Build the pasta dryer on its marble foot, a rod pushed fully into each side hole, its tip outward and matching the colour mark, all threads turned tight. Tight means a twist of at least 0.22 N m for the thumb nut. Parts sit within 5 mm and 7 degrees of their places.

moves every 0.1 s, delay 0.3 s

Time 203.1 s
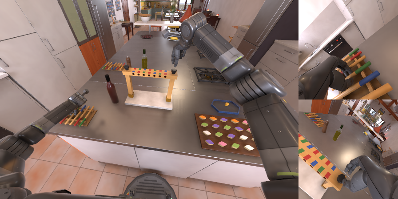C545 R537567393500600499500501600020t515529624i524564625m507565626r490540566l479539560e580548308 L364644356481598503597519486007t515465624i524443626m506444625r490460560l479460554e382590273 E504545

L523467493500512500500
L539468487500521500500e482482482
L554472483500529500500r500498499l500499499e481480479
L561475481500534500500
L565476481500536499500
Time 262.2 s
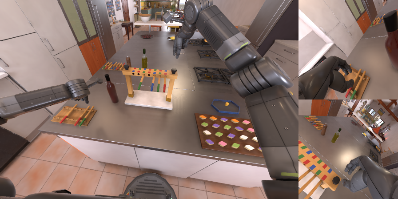C545 R538555393500600500500500600020t515529624i524564625m507565626r490540566l479539560e576540308 L400612355485598511579519442019t515471624i524436625m506436625r490460566l478460559e373555276 E504545

L488523496500482500500
L495511497500491500500
hold
hold
hold
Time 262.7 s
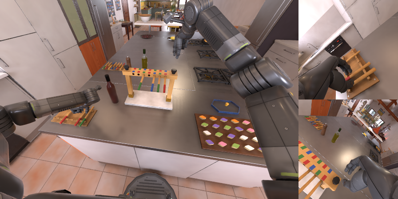C545 R538555393500600499500501600020t515529624i524564625m507565626r490540566l479539560e577540308 L390632352481598503597519486019t515471624i524436625m506436625r490460566l478460559e380564285 E504545

hold
hold
hold
L502498500
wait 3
L501510499
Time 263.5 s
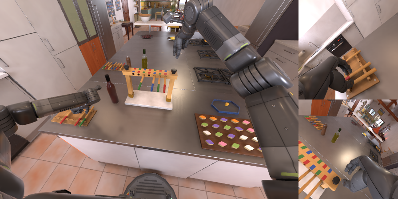C545 R537555393500600499500501600020t515529624i524564625m507565626r490540566l479539560e576540308 L390633352481598502597519487019t515471624i524436625m506436625r490460566l478460559e381564286 E504545

L502520500
L502524500
L501520500
L500513499
L501505499
hold
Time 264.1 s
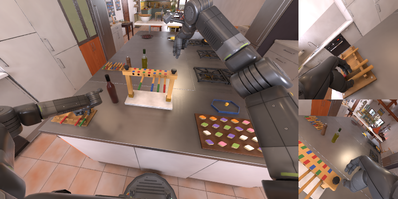C545 R538555393500600499500501600020t515529624i524564625m507565626r490540566l479539560e576540308 L390639352481598502597519487019t515471624i524436625m506436625r490460566l478460559e382567287 E504545

hold
Lt500497500i500501500m500503500
Lt500495500i500504500m500505500
Lt500495500m500505500
L501499498t500495500i500504500m500505500
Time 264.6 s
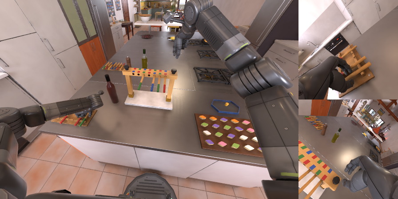C545 R537555393500600499500501600020t515529624i524564625m507565626r490540566l479539560e577540308 L390643352481598502597519487019t515471624i524436625m506436625r490460566l478460559e383569288 E504545

Lt500495500i500504500m500505500
Lt500500499m500500499
L501499499t500497499i499500500m500502499
Lt500492497i499502499m499504498r500500499l501500499
Lt501486496i499504498m499507497r500500497l501500497
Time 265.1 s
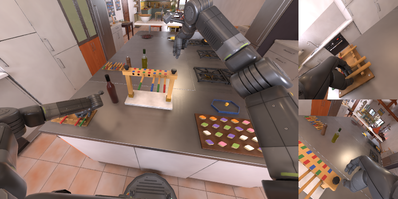C545 R537555393500600499500501600020t515529624i524564625m507565626r490540566l479539560e576540308 L390643352481598503597519487009t515466625i524441625m507441626r490460566l478460559e383569288 E504545

Lt501486496i499505498
Lm500507497r500500497
Lt501488496r500500497l501500498
Ll501499498
Lr500500497l500500498
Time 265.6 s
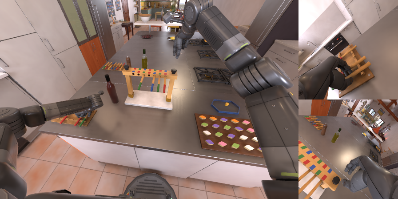C545 R537555393500600499500501600020t515529624i524564625m507565626r490540566l479539560e576540308 L390643352481598502597519487007t515464624i523441625m506442625r490460563l479460557e383569288 E504545

Lr500499497l500500498
hold
Lt501494498i500503499m500504498r500500499
Lt500500501i500501500m500501500r500501502l500500501
Lt500501500i500499500m500499500
Lt500501500i500498500m500498500
Lt500501499i500497500m500497500
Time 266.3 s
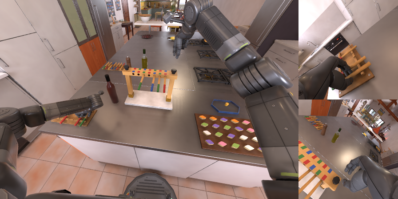C545 R537555393500600499500501600020t515529624i524564625m507565626r490540566l479539560e576540308 L390643352481598502597519487008t515464624i524441625m507442625r490460559l479460553e383569288 E504545

Lt500502499i500497500m500497500
Lt500503500i500497500m500497500
Lt500504500m500497500r500500502l501500502
Lr500499504l500500502
hold
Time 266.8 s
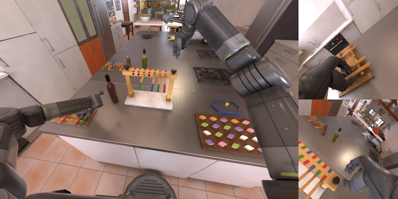C545 R537555393500600499500501600020t515529624i524564625m507565626r490540566l479539560e576540308 L390643352481598502597519487014t515467624i524438625m507438625r490460560l478460554e383569288 E504545

Lr500500503l500500502
Lr500500502
Ll500500502
L500499499
Lt500496501i500504501m499506500l501501502
hold
L501499499t500495500i500505500m500506500
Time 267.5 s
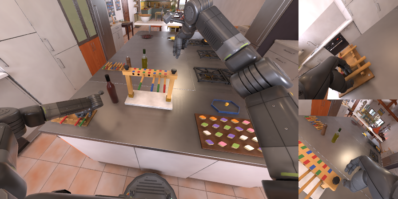C545 R538555393500600499500501600020t515529624i524564625m507565626r490540566l479539560e576540308 L390643352481598502597519487019t515470624i524437625m507436625r490460566l478460558e383569288 E504545

Lt500493500i500507500m500506500
Lt500497500i500507500m500503500
Lt500497499i500502499m500502499
Lt501491497i499503498m500504498r500500499l500500499
Lt502486495i498505497m500506497r500500497l500500497
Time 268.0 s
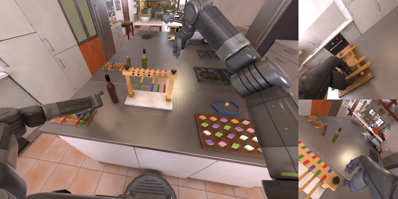C545 R538555393500600499500501600020t515529624i524564625m507565626r490540566l479539560e576540308 L390643352481598502597519487009t515466625i524442627m506442626r490460566l479461560e383569288 E504545

Lt502485495m499506497
Li499507497r500500497l501500497
Lr500500497l501499497
Lr500500497
hold
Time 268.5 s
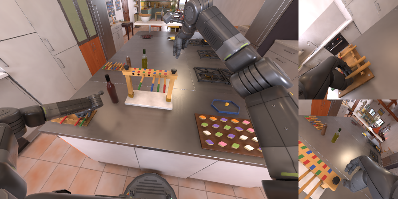C545 R537555393500600499500501600020t515529624i524564625m507565626r490540566l479539560e576540308 L390643352481598502597519487007t515465625i524443626m506443626r490460563l479461557e383569288 E504545

L501497499r500500497l500500498
L501492499
L501484499500501500500
L504471499500503500500r499499498l500499498
L508459499500507500500e492480495
L516448499500513500500
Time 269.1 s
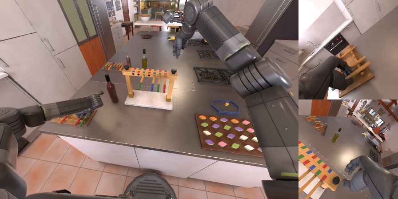C545 R537555393500600499500501600020t515529624i524564625m507565626r490540566l479539560e576540308 L390643352481598502597519487007t515465625i524443625m506443626r491460559l479460553e383569288 E504545

L524442500500520500500r500498499l500499499
L530437500500525500500
L532436500500528500500
L533435500500528500500
L533436500500528500500e494478490
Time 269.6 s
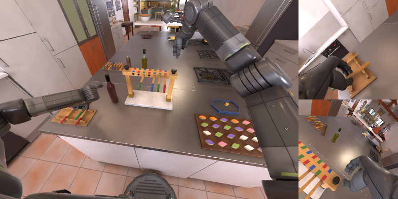C545 R538555393500600499500501600020t515529624i524564625m507565626r490540566l479539560e577540308 L395622353482598506593519470007t515465625i524443625m506443626r490459556l478459551e378560284 E504545

L532436500500528500500e496477492
L532436500500528500500
L532438500500528500500
L530441500500526500500
L523455500500520500500
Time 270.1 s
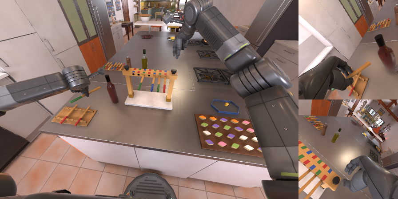C545 R537555393500600499500501600020t515529624i524564625m507565626r490540566l479539560e577540308 L411591354486598514568519430007t515465625i524443625m506443626r490458556l478458551e374550278 E504545

L514471500500512500500
R501499499 L507486500500506500500
hold
hold
L501499498
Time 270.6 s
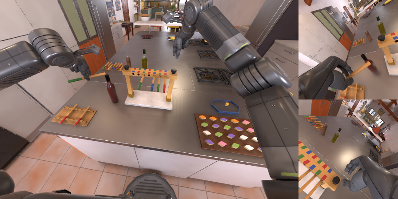C545 R537555393500600499500501600020t515529624i524564625m507565626r490540566l479539560e576540308 L424565355492598518536519409007t515465625i524443625m506443626r490458556l478458551e375542278 E504545

hold
hold
hold
hold
hold
L502499498 B500501498
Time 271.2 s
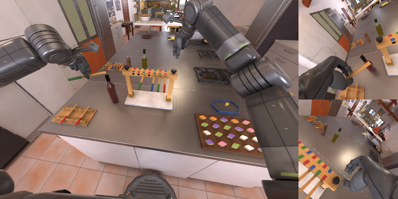C545 R537555393500600499500501600020t515529624i524564625m507565626r490540566l479539560e576540308 L424564355493598518535519408007t515465625i524443625m506443626r490458556l478458551e375542278 E504545

B499503492
B498506482
L500499499 B496510472
B495513464
B495516456
B494519448
B493522441
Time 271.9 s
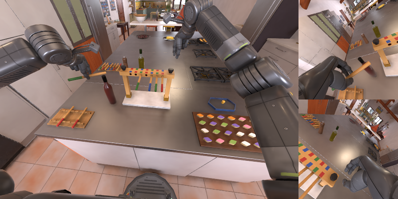C545 R537555393500600499500501600020t515529624i524564625m507565626r490540566l479539560e576540308 L424565354493598518535519408007t515465625i524443625m506443626r490458556l478458551e374542277 E504545

B493524434
B493526429
B492527424
B491529420
B491529419
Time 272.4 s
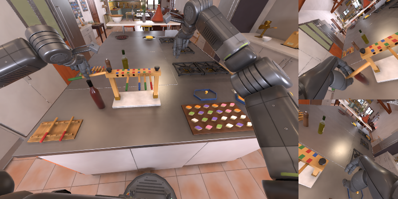C545 R537555393500600499500501600020t515529624i524564625m507565626r490540566l479539560e576540309 L424565355493598518535519408007t515465625i524443625m506443626r490458556l478458551e375542278 E504545

Lt500486495i498507498r500499500 B491530419
B491530419
B492529420
B492528422
B492527425
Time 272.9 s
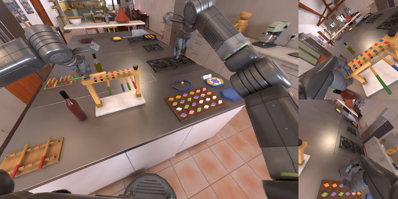C545 R537555393500600500500500600020t515529624i524564625m507565626r490540566l479539560e576540309 L424565355493598518535519408007t515465625i524443625m506443626r490457556l478458551e375542278 E504545

B492526430
B493524435
B493521441
B494518448
B495516456
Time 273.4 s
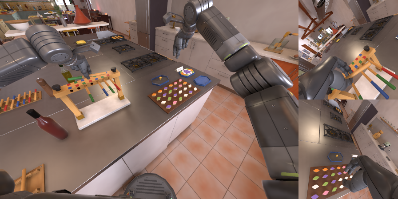C545 R538555393500600499500501600020t515529624i524564625m507565626r490540566l479539560e576540308 L425565355493598517535519408007t514465624i524443626m506443626r490457556l478458551e375542278 E504545

B496513465
B497510473
B498506482
B499503492
Lt502487496m500507497
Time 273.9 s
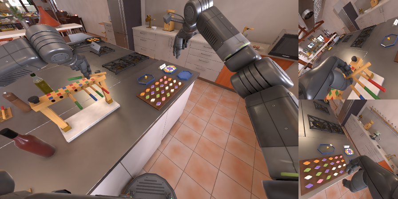C545 R538555393500600499500501600020t515529624i524564625m507565626r490540566l479539560e577540308 L425565355493598518535519408007t514465624i524443626m506443626r490457556l478458551e375542279 E504545

hold
hold
hold
L493499502500505500500
L485499505500512500500
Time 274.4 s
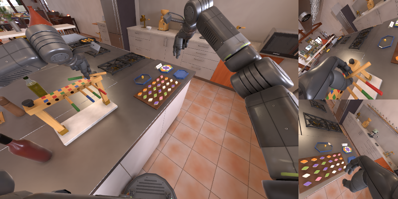C545 R538555393500600499500501600020t515529624i524564625m507565626r490540566l479539560e576540308 L425565355493598518535519408007t515465624i524443626m506443626r490457556l478458551e375542278 E504545

L473499511500521500500
L462499516500529500500
L456498518500533500500
L454498519500534499500
L455497520501534499500
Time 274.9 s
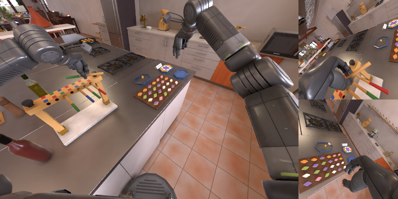C545 R537555393500600499500501600020t515529624i524564625m507565626r490540566l479539560e576540308 L417565358496598518516518403007t515465624i524443626m506443626r490457556l478458551e370546268 E504545

L457498520501533500500
L459498519502530500500
L460498518501525500500
L461498517501519500500e519493535
L461502517501512501500e522491536
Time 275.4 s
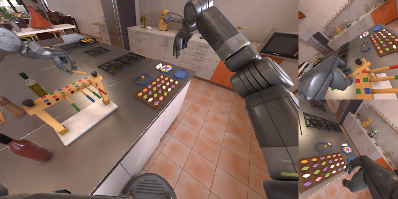C545 R538555393500600500500500600020t515529624i524564625m507565626r490540566l479539560e577540309 L397565367507598517465518408007t515465624i524443626m506443626r490457556l478458551e369548266 E504545

L463507515501506501500e523491535
L473520511
L484533506
L493540501
L498538499
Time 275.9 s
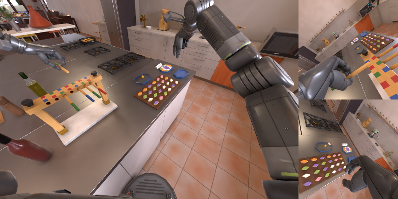C545 R538555393500600499500501600020t515529624i524564625m507565626r490540566l479539560e577540308 L377566376512598515440519423007t515465624i524443626m506443626r490457556l478458551e378545283 E504545

L500528498
L501516498
L502506498
hold
hold
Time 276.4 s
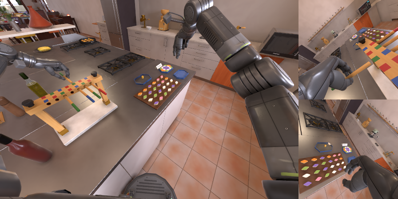C545 R538555393500600499500501600020t515529624i524564625m507565626r490540566l479539560e577540308 L372584378512598515440519423007t515465624i524443626m506443626r490457556l478458551e379552284 E504545

hold
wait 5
L503498498
L505498497501500501500
L506498496
L506498495
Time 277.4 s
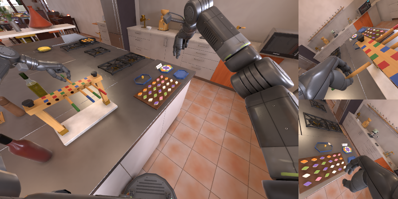C545 R538555393500600499500501600020t515529624i524564625m507565626r490540566l479539560e577540308 L372586378512598515440519423007t515465624i524443626m506443626r490457556l478458551e378553283 E504545

L505498495
L506499495
L506499495
L506499495
L506498495
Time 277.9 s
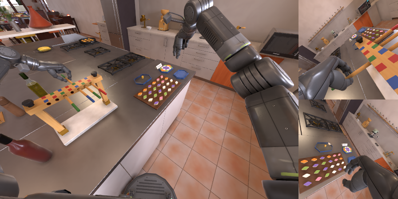C545 R538555393500600499500501600020t515529624i524564625m507565626r490540566l479539560e577540308 L374586377511598516439519423007t515465624i524443626m506443626r490457556l478458551e376554280 E504545

L506498494
L506498494
L506498495
L506498495
L506498495
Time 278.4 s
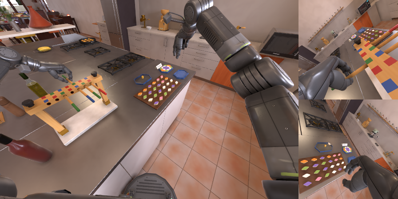C545 R538555393500600499500501600020t515529624i524564625m507565626r490540566l479539560e577540308 L376586375511598516439519423007t515465624i524443626m506443626r490457556l478458551e374554277 E504545

L506499494
L506499495
hold
L501498499
hold
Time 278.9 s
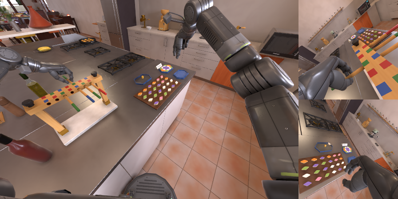C545 R538555393500600499500501600020t515529624i524564625m507565626r490540566l479539560e577540308 L379586373511598516439519423007t515465624i524443626m506443626r490457556l478458551e372555274 E504545

hold
hold
Lt501492497i499505498m500504498
Lt500499500i500501500m500501500
Lt500501500i500499500m500499500
Lt500501500i500498500m500498500
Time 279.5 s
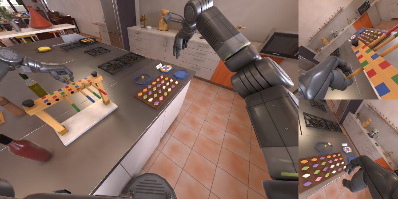C545 R538555393500600499500501600020t515529624i524564625m507565626r490540566l479539560e577540308 L379586373511598516439519423007t515465624i523443626m506443626r490457556l478458551e372555274 E504545

Lt500501500i500497500m500497500
Lt500502500i500497500m500497500
Lt500504500i500495500m500495500r500502502l500501502
Lr500503504l500501503
Lt501502500r500502506l501502506
Lr500501505l500500504
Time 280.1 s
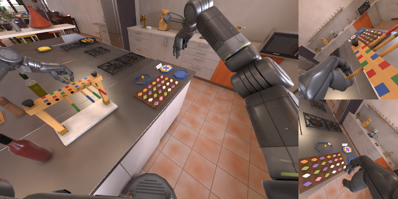C545 R538555393500600499500501600020t515529624i524564625m507565626r490540566l479539560e577540308 L379586373511598516439519423013t514468625i524440626m506440626r490457556l478458551e372555274 E504545

Ll500500502
Lr500500502l500500502
L501498499r500500502
Lt500499500r500500502
L501496499r500500502l500500501
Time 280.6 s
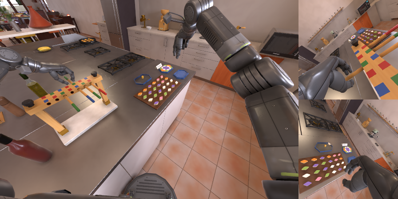C545 R538555393500600499500501600020t515529624i524564625m507565626r490540566l479539560e577540308 L379586373511598516439519423020t515471625i524436626m506436626r490460564l478460557e372555274 E504545

L501493498l500500501
L502487498500500501500
Re498501500 L502479498499499501500e503490505
L502475499496498503500l501501501e505486509
L502478500492496505500
L503484501490495507500
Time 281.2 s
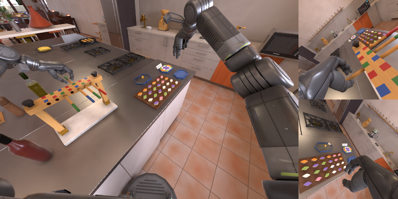C545 R538555393500600499500501600020t515529624i524564625m507565626r490540566l479539560e577540308 L379581373510598515440518422019t515470625i524436626m506436626r490460566l478460559e373553274 E504545

L503492501490495507500
L502496500493496505500
L501498499496498503500
hold
hold
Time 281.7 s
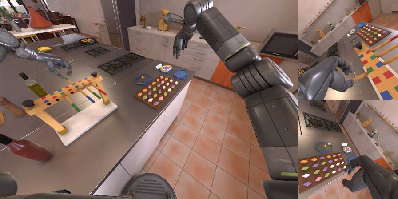C545 R538556393500600499500501600020t515529624i524564625m507565626r490540566l479539560e577541308 L379575373501600502444502417019t515470625i524436626m506436626r490460566l479461560e376548280 E504545

hold
hold
L502499499
hold
L502500499
hold
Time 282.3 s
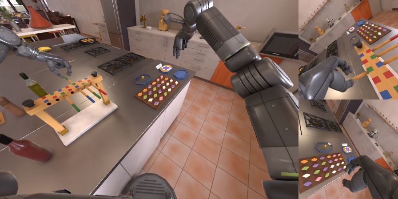C545 R538555393500600499500501600020t515529624i524564625m507565626r490540566l479539560e577541308 L379575373499600500445500417019t515470625i524436626m506436626r490460566l479461560e377547281 E504545

hold
hold
B500500501
B500499507
B501497516
B501496526
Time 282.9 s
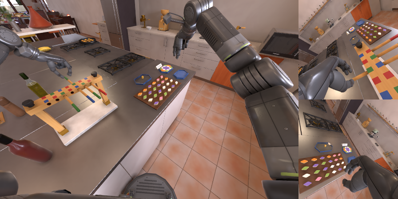C545 R538555393500600499500501600020t515529624i524564625m507565626r490540566l479539560e577541308 L379576373499600500445500417019t515470625i524436626m506436626r490460566l479461560e377547281 E504545

B501495535
B501494543
L501498498 B502492551
B503491558
B503490565
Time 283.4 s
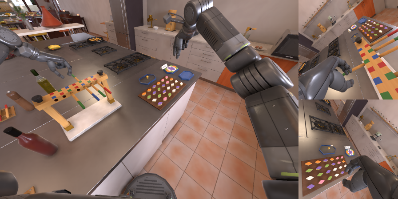C545 R538555393500600499500501600020t515529624i524564625m507565626r490540566l479539560e577541308 L379576373499600500445500417019t515470625i524436626m506436626r490460566l479461560e377547281 E504545

B503489570
B503489575
B503488579
B503488581
B503488582
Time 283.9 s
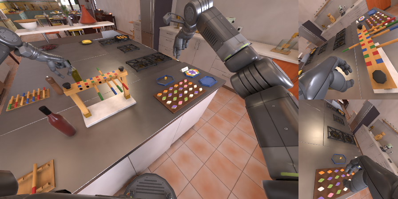C545 R538555393500600499500501600020t515529624i524564625m507565626r490540566l479539560e577541308 L380576373499600500445500417019t515470625i524436626m506436626r490460566l479461560e377547281 E504545

B504488582
B504488581
B503488579
B503489574
B503489571
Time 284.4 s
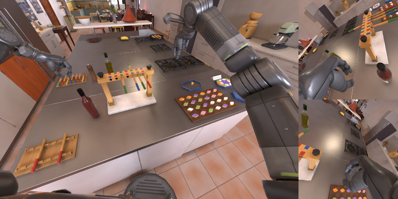C545 R538555393500600499500501600020t515529624i524564625m507565626r490540566l479539560e577541308 L380576373499600500445500417019t515470625i524436626m506436626r490460566l479461560e377547281 E504545

B503490565
B502491559
B502492553
B501493544
B501495536
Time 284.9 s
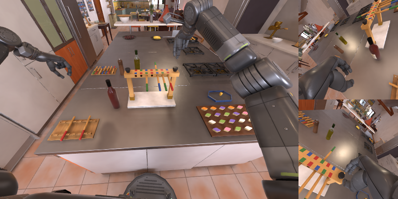C545 R538555393500600499500501600020t515529624i524564625m507565626r490540566l479539560e577541308 L379576373499600500445500417019t515470625i524436626m506436626r490460566l479461560e377547281 E504545

B501496526
B501497517
B500499508
hold
hold
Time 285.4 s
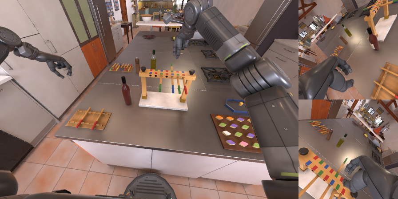C545 R538555393500600499500501600020t515529624i524564625m507565626r490540566l479539560e577541308 L379576373499600500445500417019t515470625i524436626m506436626r490460566l479461560e377547281 E504545

hold
hold
hold
L506505496500504499500
L510514492501509499500
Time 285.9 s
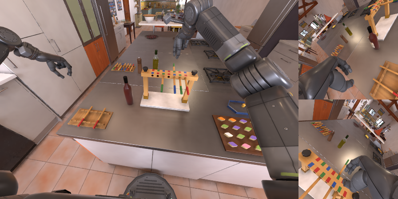C545 R538555393500600499500501600020t515529624i524564625m507565626r490540566l479539560e577541308 L380576373499600500445500417019t515470625i524436626m506436626r490460566l479461560e377547281 E504545

L517529485501516498500
L523540481502522496500
L528547477502527495500
L530550477502529495500
L531551476502530495500
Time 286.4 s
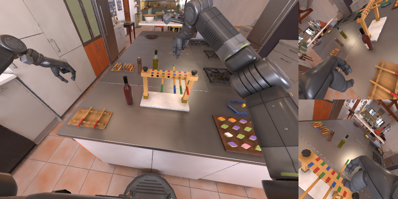C545 R538555393500600499500501600020t515529624i524564625m507565626r490540566l479539560e577541308 L384584370501600501433502426019t515470625i524436626m506436626r490460566l479461560e375550279 E504545

L531551477502529495500e504519505
L530550477502529495500e506518507
L529550477502529495500e510521512
L529549477502528495500e512524514
L527544480502525495500e513521513
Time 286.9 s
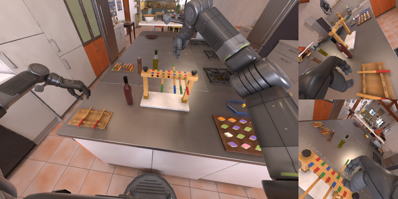C545 R538556393500600499500501600020t515529624i524564625m507565626r490540566l479539560e577541308 L399610359511599502406511468019t515470625i524436626m506436626r490460566l479461560e374561277 E504545

L520533485501519497500e512516512
L513520490501513498500e509510509
L506508494
hold
hold
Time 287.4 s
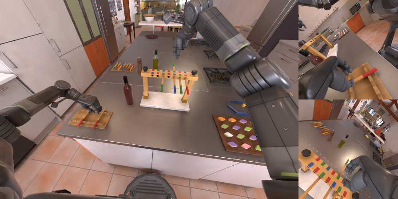C545 R538555393500600499500501600020t515529624i524564625m507565626r490540566l479539560e577541308 L412631350518598498402518509019t515470625i524436626m506436626r490460566l479461560e379571282 E504545

L501498499
hold
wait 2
L500498499
hold
hold
